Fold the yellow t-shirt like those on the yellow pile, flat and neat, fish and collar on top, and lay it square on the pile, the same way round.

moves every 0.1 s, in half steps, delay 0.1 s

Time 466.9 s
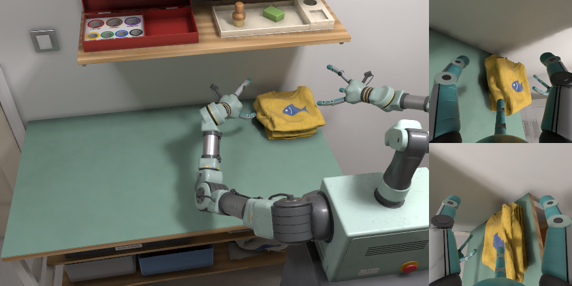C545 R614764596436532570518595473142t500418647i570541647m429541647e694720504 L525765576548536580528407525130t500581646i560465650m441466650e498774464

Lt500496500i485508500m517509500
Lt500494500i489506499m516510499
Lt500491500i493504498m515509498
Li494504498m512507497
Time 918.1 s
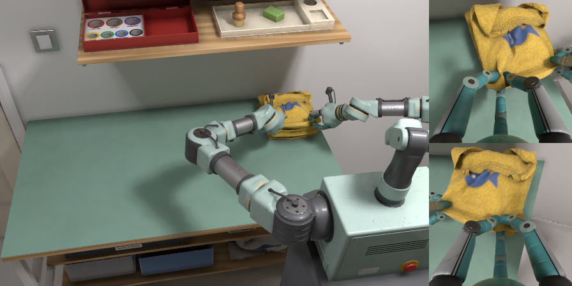C545 R595782569454569557585552506003t500492648i508504648m491505648e684723508 L558782563528569567583448519006t500511647i510495647m491496648e489729477

hold
hold
R498496500t500524484i470484475m530482475 Lt500477485i471515477m530516475
R498496502t500505493i489494490m512493489 L500496500t500494493i489505490m512506489
R498494502t500484498i512508498m489506497 L500496502t500514499i510493499m489493498
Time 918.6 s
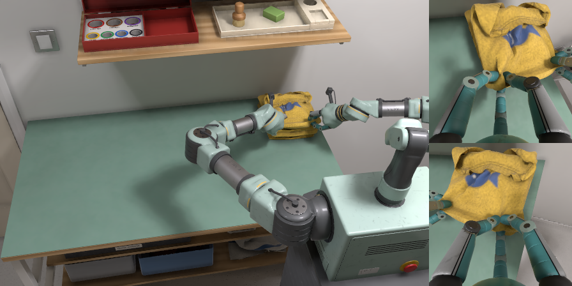C545 R595782569454569556585552506003t500491648i508504648m491505648e684723508 L557782563528569567583448519006t500512647i510495647m491496648e489729477

R498494502t500481499i520513500m481511499 L501494504t500521500i518488500m481488499
R498494502t500475501i523515501m479513500 Lt500521501i520487501m479487501
R498494502t500487501i514509501m487508501 L502494502t500511500i513492501m486492501
R500494498i505503500m495503500 L502494500t500502500i504497500m496497500
